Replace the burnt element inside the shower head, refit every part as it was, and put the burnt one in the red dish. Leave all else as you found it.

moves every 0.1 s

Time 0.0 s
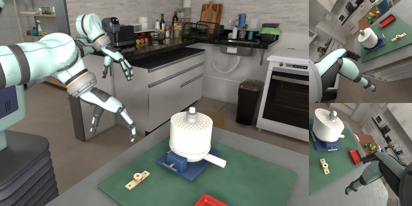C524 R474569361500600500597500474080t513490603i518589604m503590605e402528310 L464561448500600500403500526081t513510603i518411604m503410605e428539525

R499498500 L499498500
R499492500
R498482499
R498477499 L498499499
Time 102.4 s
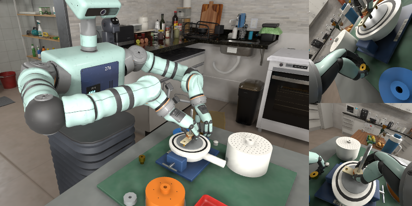C524 R529597407534588533570500429017t513522604i520551605m506553605e436558366 L546616437500600500451500587013t514475604i520448605m506450605e547585530

R499500500
R499502500
hold
hold
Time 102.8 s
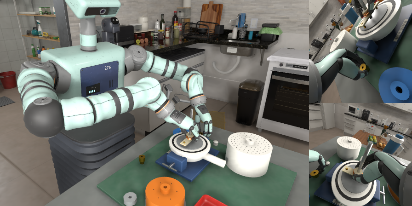C524 R529598407533588534571500430017t513522604i520551605m506553605e436560366 L546616437500600500451500587013t514475604i520448605m506450605e547584530

hold
R499503500
R498508500
hold
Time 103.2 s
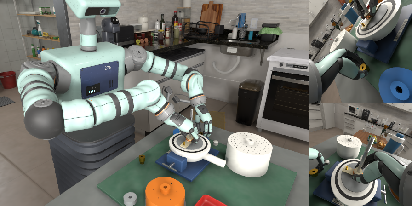C524 R528600406533588533571500430017t513522604i520551605m506553605e435561365 L546616437500600500451500587013t514475604i520448605m506450605e547584530

R499500501
hold
hold
Rt502510498i499495499m499495498
R499499500500501501500t501503499i500498499m500498499 L499497500
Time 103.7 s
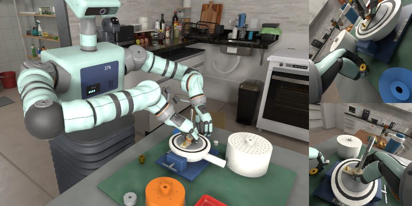C524 R529601407533588533571500430017t513522604i520551606m506553605e435561366 L546616437500600500451500587013t514475604i520448605m506450605e547584530

Rt500499500i500501500m500501500 L499489500
R499498501500499500500m500502500 L499480500
R499497501t500499500i500502500m500503500 L499472500t501488497i498508497m499504498e504488494
R498495499t500498500i500503500m500503500 L498468499
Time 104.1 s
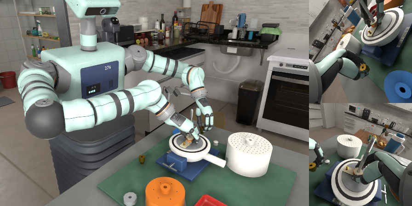C524 R529600407533588534571500430021t513520604i520552606m506555605e436561366 L546608437500600500451500587013t513475604i520448605m506450605e548581529

R494485495t500495500i500507500m500506500 L497466497500499500500
R488476492t500490500i500514500m500510500 L496467495500497500500
R481475491498498501500t500488500i500515500m500513500 L494471492500495500500
R476480493495494503500t500492500 L493476489500494500500
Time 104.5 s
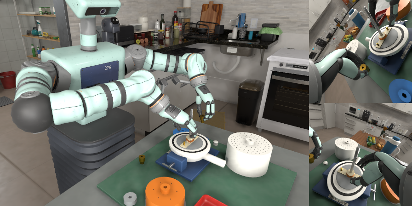C524 R523591403531590532573499432045t513510605i520567606m506568605e431555363 L544594434500600500446500584013t513475604i520448605m505450605e550572524

R473487496492491505500m499505500 L493483488500491500500
R470493498489489507500t500499500 L493491489500488500500
R468495499489488507500 L493494490500488499500
R468496500489488507500 L493495489500488499500
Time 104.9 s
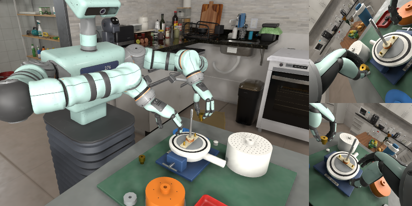C524 R509589402518596521584497445050t513508605i520570606m505570605e422547360 L542590429500600500433500574013t513475604i520448605m505450605e551566515

R469497500489488507500 L493496488500487500500
R471498500489488508500 L492497487499487500500
R475500500489488508500 L492497487499488500500
R479504501489489507500 L492497487500488500500
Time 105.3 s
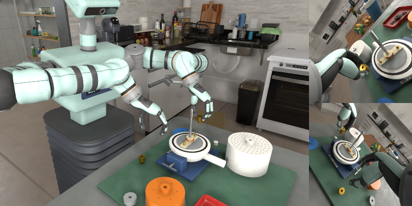C524 R497589401504600506593498462050t513508605i520570606m505570605e416541360 L539589423500600500419500559013t513475604i520448605m505450605e550561505

R478517501492492505500 L492498486500488500500
R477527500496495503500 L492498486500488499500
R484528500 L492498487500488500500
R493524500499500501500 L493498489500489500500
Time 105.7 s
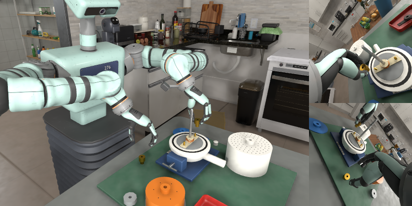C524 R489601401500600501595500468050t513508605i520570606m505570605e412544358 L535589416500600500410500543013t513475604i520448605m505450605e547556495

R498513501 L495500491500491500500
R500503502500500500500 L496502494499493500500
L497505498
L498507500500499500500e499511496
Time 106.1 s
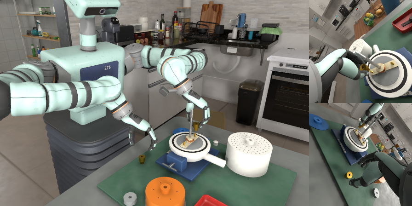C524 R489603401500600500595500468050t513508605i520570606m505570605e412546358 L534592413500600500406500535013t513475604i520448605m505450605e545554489

L499505501e499510497
hold
hold
hold
hold
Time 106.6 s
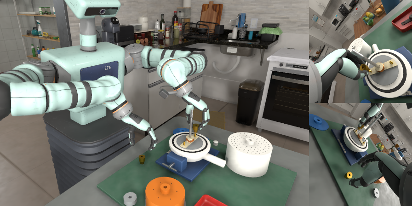C524 R489603401500600500595500468050t513508605i520570606m505570605e412546358 L534593413500600500406500535013t513475604i520448605m505450605e545556489

hold
R500498502
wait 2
R500499501
Lt500488497i499507498m500503499
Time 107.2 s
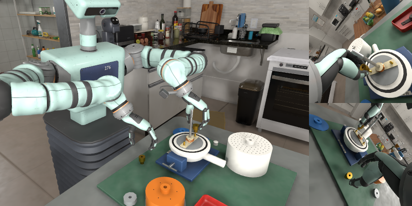C524 R489603401500600500595500468050t513508605i520570606m505570605e413546358 L534593413500600500406500535013t513475604i520448605m505450605e545556489

hold
L499499502
L498501503
L498503503
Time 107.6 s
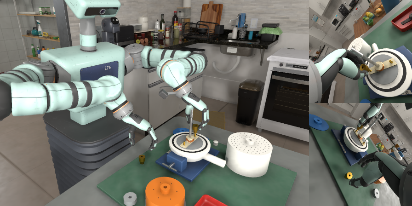C524 R489603401500600500595500468050t513508605i520570606m505570605e413546358 L534594414500600500406500535013t512475605i520447605m505450605e545556489

L499505502
L499504501
L499501501
hold
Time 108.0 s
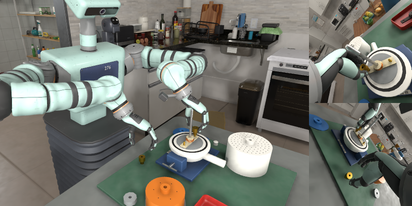C524 R489603401500600500595500468050t513508605i520570606m505570605e413546358 L534596414500600500406500535013t512475605i520447605m505450605e545557489

hold
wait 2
L499501501
L499503501500503500500
L500502501500516500500t502489497m500504498
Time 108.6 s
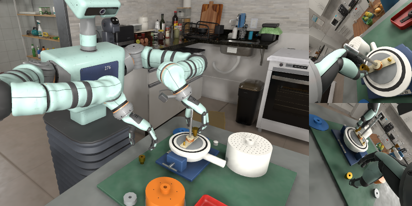C524 R489603401500600500595500468050t513508605i520570606m505570605e413546358 L534597414500600500407500537013t512474604i520447605m505449605e545559490

L500500501500530500500
L500499502500537500500
L500499501500538500500
L499500501500538500500
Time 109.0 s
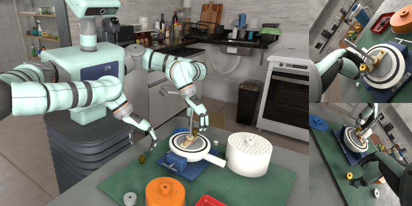C524 R489603401500600500595500468050t513508605i520570606m505570605e413546358 L534597414500600501437499578013t513474605i520447605m505450605e548569499

R499498501 L499499501499535500500
L499499501499522500500
hold
L499499501
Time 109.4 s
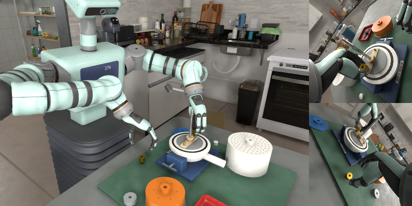C524 R489603401500600500595500468050t513508605i520570606m505570605e413546358 L534597414500600500467500594013t513474604i520447605m505449605e548573504

hold
R499500501t500503500i500498500m500497500 Lt501492498i499507498m500503499
R499508500t500505500i500495500m500495500 L499499501500501500500t500497499i500502499m500501499
R498517500t500505500 Lt500501500i500499500m500499500
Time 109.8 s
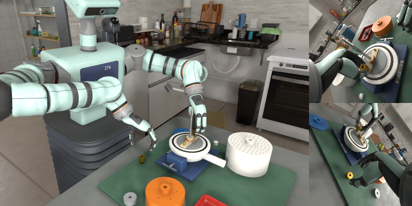C524 R489605401500600500595500468045t513510605i520568606m505568605e413547358 L534597414500600500467500594014t513474605i520446605m505449605e548573504

R498521500t500505500i500495500m500495500 Lt500501500i500499500m500499500
R499520500t500504500i500495500m500495500 L499499501499499501500t500502500i500498500m500498500
R499516501t500504500i500494500m500495500 L500498500496499504500t500502500i500498500m500497500
R499511501t500504500i500494500m500495500 L501497500492500507500t500506500i500495500m500493500
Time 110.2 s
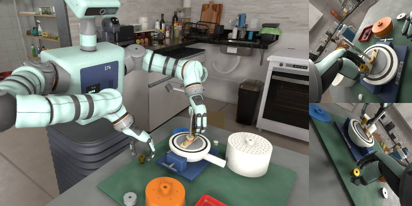C524 R489614401500600500595500468034t513515605i520562606m505562605e414553358 L534597413497600497467502594019t512477605i520444605m505447605e548574505

R500504501t500504500i500494500m500495500 L501496500490500508500t500509500i500493500m500491500
R499500501t500504500i500494500m500495500 L502496499490500508500
R499499501t500505500i500494500m500495500 L507498496494500505500t500503500
Rt500505500i500494500m500495500 L513499494
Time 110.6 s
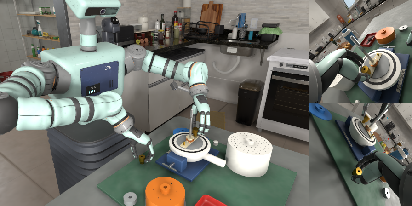C524 R489615401500600500595500468022t513520605i520554606m505556605e414554358 L536596412487598485466510594034t512485605i520437606m505438605e548579509

Rt500505500i500493500m500495500 L512499490499500500500
Rt500505500i500493500m500495500 L507499486t501498500
Rt499500500i500496500m500497500 L498499485t502497500
Rt500505498i499497498m500499499 L490498487e495503484
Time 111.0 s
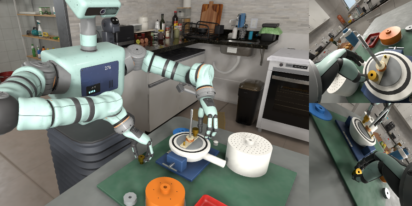C524 R489615401500600500595500468015t513522605i521548606m505551606e414554358 L539596406486598484466511594035t511485605i520437606m505438605e547579505

Rt501511497i498496498m500497498 L484498494t503498500
Rt502515496i498495498m500496498 L481498502
Ri499494498 L485499511t504504500
Ri499493498m500494498 L492499517t503507501
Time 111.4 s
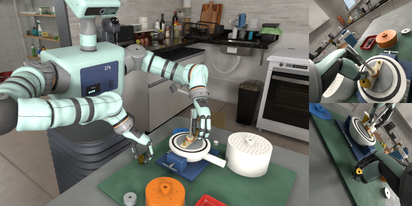C524 R489616401500600501595500468013t513524604i520549606m505552605e414553358 L533596406487598484466511594027t515477604i520437606m505438605e546580504

L501499517t500509501
Ri498493497 L509500514t498508501
L513500507t496505500
L514499501
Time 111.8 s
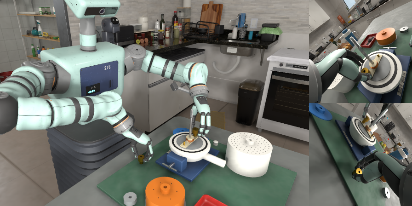C524 R489615401500600500595500468013t513524604i520548606m506551605e414554358 L536596411487598484466511593039t517489605i520437606m505438605e547580509

L511498494t495498499
L506498488t496495499
L498498486t498495500
L490498487t501494500
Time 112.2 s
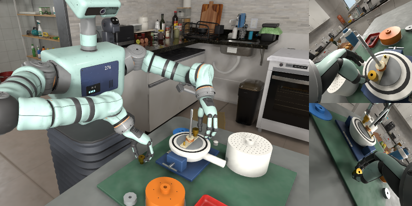C524 R489616401500600500595500468013t513524604i520548605m506551605e414554358 L539596406486598484466511594037t509487604i520437606m505438605e547579505

L485499494t503495500
L481499502t506498500
L484499510t507503501
L491499516t506508502
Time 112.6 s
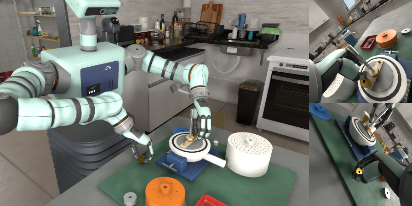C524 R489616401500600500595500468013t513524604i520548605m506551605e414553358 L533596406487598484466511594025t513475603i520437606m505438605e546579504

L500500517t502511502
L508500514t499511502
L514500508t497508501
L515499502t496504500
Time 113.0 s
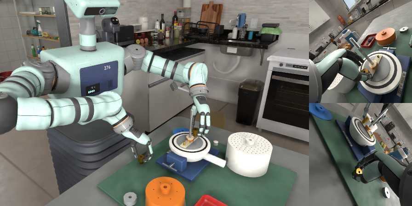C524 R489615401500600500595500468013t513524604i520548605m506551605e414554358 L536596411487598484466511593039t517489605i520437606m505438605e547580509

L512499494t495499500
L507499488t495496499
L498499486t498494499
L490498487t500493499
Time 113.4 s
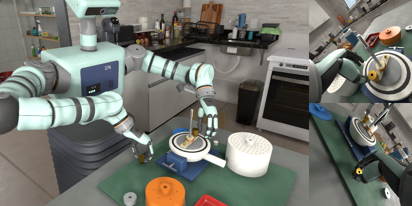C524 R489616401500600500595500468013t513524604i520548605m506551605e414554358 L540596407486598484466511594039t510489605i520437606m505438605e547579505

L484498494t503495500
L481498502
L484499510t506502501
L491499516t505506501
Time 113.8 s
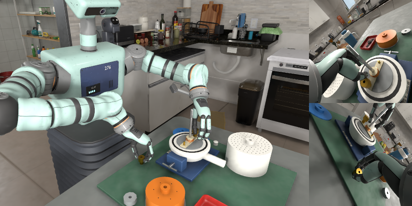C524 R489616401500600500595500468013t513524604i520548605m506551605e414553358 L533596406487598484466511594027t513477603i520437606m505438605e546579504

L501500517t502508501
L508500514t499508501e501504511
Ri499494498m499494497 L507500509t497507501e500504506
Lt495504501
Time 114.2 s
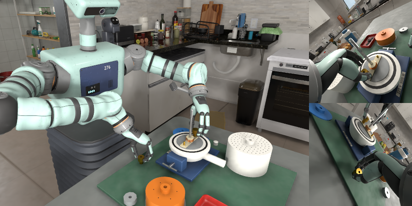C524 R489616401500600500595500468013t513524604i520548605m505551605e414554358 L534596411487598484466511593037t517487605i520437606m505438605e547580508

Lt495501500
Lt496499500
Lt498498500
Lt498497500
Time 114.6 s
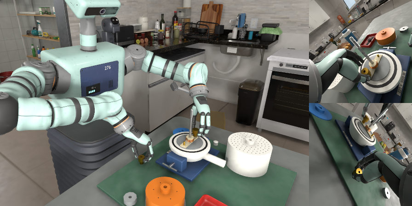C524 R489616401500600500595500468013t513524604i520548605m505551605e414554358 L535596411487598484466511593038t512488605i520437606m505438605e547580509

Lt499496499
R499498500 Lt500496499
L499499501t500496499
hold
R499499501 L499498501t501496500
Lt501495500
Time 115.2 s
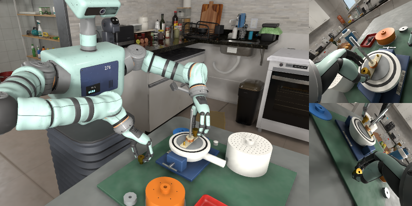C524 R489615401500600500595500468013t513524604i520548605m505551605e414553358 L535596411487598484466511593036t512486604i520437606m505438605e547580509

L503498500
L509499500
L512499497t501495499
L510499490t501494499
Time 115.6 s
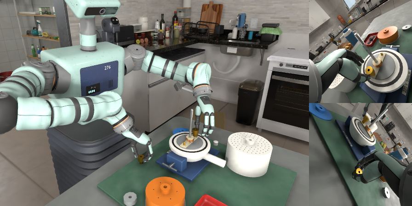C524 R489615401500600500595500468013t513524604i520548605m505551605e414553358 L539596410487598484466511594035t512485605i520437606m505438605e547580509

L503499485t501494499
L494499484
L486498489
L481498498t503500500
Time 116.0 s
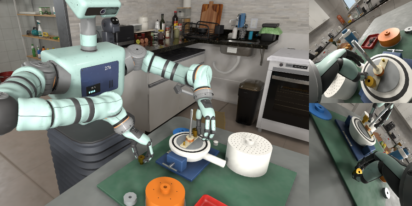C524 R489616401500600500595500468013t513524604i520548605m505551605e414553358 L536596404486598484466510594027t511477603i520437606m505438605e546580503

L482498507t503503501
L489499514t503506501
Rt500513496 L498499517t501507501
L506499515t499507501
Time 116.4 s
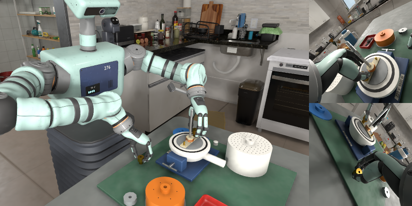C524 R488615401500600500595500468013t513524604i520548605m505551605e414553358 L533596410487598484466511593032t516482604i520437606m505438605e547580507

L511499510t497505501
L514499504t496503501
L514499496t495501500
L510499489t497498500
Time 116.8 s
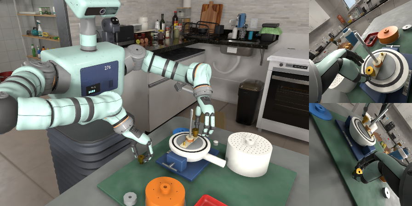C524 R489616401500600500595500468013t513524604i520548605m505551605e414554358 L539596410486598484466511593038t512488605i520437606m505438605e547580509

L502498486t498497500
L494498485t500496500
L486498490
L481498498t505498500
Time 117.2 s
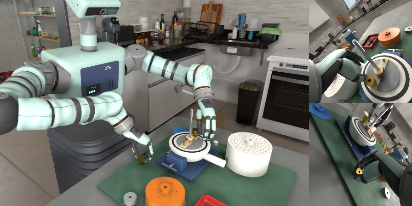C524 R489616401500600500595500468013t513524604i520548605m505551605e414553358 L537596405487598484466511594029t507479604i520437606m505438605e546579503

L481499506t507501500
L486499514t507507501
L496499518t504510501
L506499517t501509501
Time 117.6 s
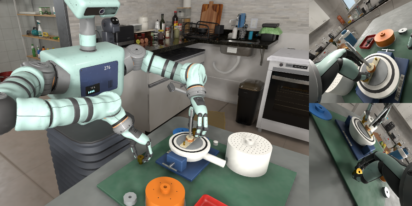C524 R488615401500600500595500468013t513524604i520548605m505551605e414553358 L533596410487598484466511593033t516483604i520437606m505438605e547580506

L512500511t499506500
L514499503
L512499496t498501500
L509498490t498498500
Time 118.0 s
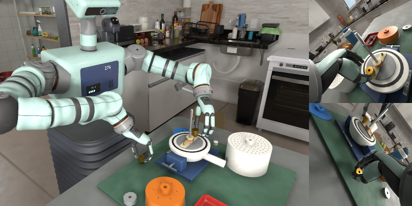C524 R489616401500600500595500468013t513524604i520548605m505551605e414554358 L539596410486598484466511594040t514490605i520437606m505438605e547580509

L502498486t498497500e496503484
L494498484t500495500
L486499489t502494500
L480499497t505495500
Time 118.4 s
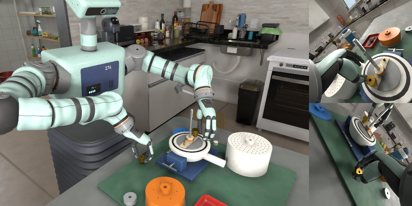C524 R489616401500600500595500468013t513524604i520548605m505551605e414553358 L537596405487598484466510594031t505481603i520437606m505438605e546580503

L480498506t508499501
L484498513t511504501
L493500517t510510502
L503501517t506514502
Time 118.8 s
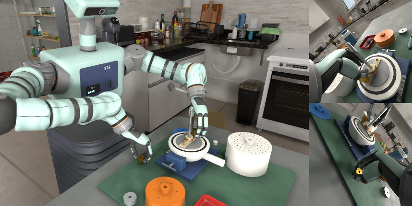C524 R488615401500600500595500468013t513524604i520548605m505551605e414553358 L533596409487598484466511594027t519477603i520437606m505438605e547580506

L508501512t500515502
L506500506t496511501
Lt494506500
Lt495502500
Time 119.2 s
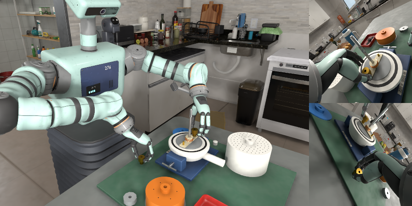C524 R489616401500600500595500468013t513524604i520548605m505551605e414554358 L535596411486598484466511593040t516490605i520437606m505438605e547580509

Lt496496500
Lt498494500
L500498501
L505499501t499495500
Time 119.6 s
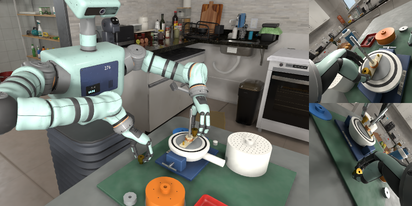C524 R489615401500600500595500468013t513524604i520548605m505551605e414553358 L535596412487598484466511593037t513487605i520437606m505438605e547580509

L510499500
L510499494t499494499
L507499487t500494499
L498498485t501495499
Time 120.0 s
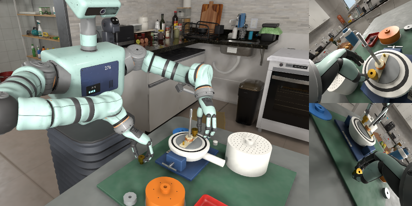C524 R489616401500600500595500468013t513524604i520548605m505551605e414554358 L539596408486598484466510594033t511483604i520437606m505438605e547580507

L490498487t502497500
L484498494
L481498502t503502501
L485499511t503505501
